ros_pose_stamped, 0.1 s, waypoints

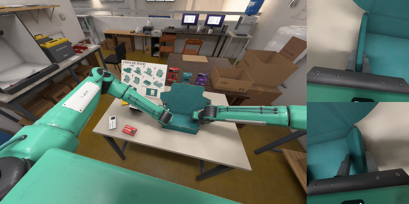R 606 -177 46, 37 12 -92, -1 -99 -13, 36. L 592 44 28, 57 3 -82, 0 -100 -3, 10. Base. Camera 132 19 678, 67 16 -73, 24 -97 0
right_pose: {position: {x: 0.6059, y: -0.1768, z: 0.0455}, orientation: {x: -0.980, y: 0.015, z: -0.190, w: 0.063}}
right_gripper: {position: 0.0364}
left_pose: {position: {x: 0.5916, y: 0.0438, z: 0.0277}, orientation: {x: -0.955, y: 0.005, z: -0.296, w: 0.015}}
left_gripper: {position: 0.0103}
base: {forward: 0.0000, left: 0.0000, turn_left: 0.000}

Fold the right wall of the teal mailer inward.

right_pose: {position: {x: 0.6157, y: -0.1796, z: 0.0369}, orientation: {x: -0.967, y: 0.010, z: -0.255, w: 0.012}}
right_gripper: {position: 0.0313}
left_pose: {position: {x: 0.5926, y: 0.0434, z: 0.0232}, orientation: {x: -0.952, y: 0.009, z: -0.307, w: 0.016}}
left_gripper: {position: 0.0084}
base: {forward: 0.0002, left: -0.0008, turn_left: 0.000}
